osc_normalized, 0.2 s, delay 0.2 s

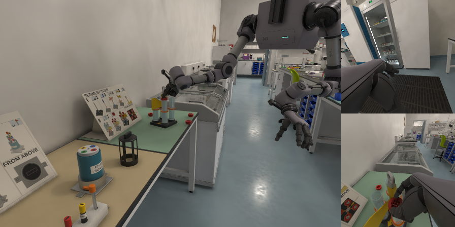R 570 -388 1013, 40 -42 -81, -79 -61 -7, 11, tips 15 28 125, 22 64 125, 5 43 72, -11 40 64, -27 38 58. L 326 314 931, 44 12 -89, -16 -96 -21, 96, tips 15 12 123, 26 -105 124, 5 -106 125, -16 -106 122, -40 -102 103. Base. Camera 1110 779 1284, -43 -86 -29, -89 45 0

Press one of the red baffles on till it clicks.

[-0.004, -0.003, 0.061, 0.000, 0.000, 0.000, 0.50, -0.006, -0.128, 0.010, 0.005, 0.118, 0.011, 0.000, -0.001, 0.010, 0.000, 0.000, 0.015, 0.000, 0.000, 0.007, 0.000, 0.000, 0.000, 0.000, 0.000, 0.000, -1.00, 0.000, 0.000, 0.000, 0.000, 0.000, 0.000, 0.000, 0.000, 0.000, 0.000, 0.000, 0.000, 0.000, 0.000, 0.000, 0.000, 0.000, 0.000]
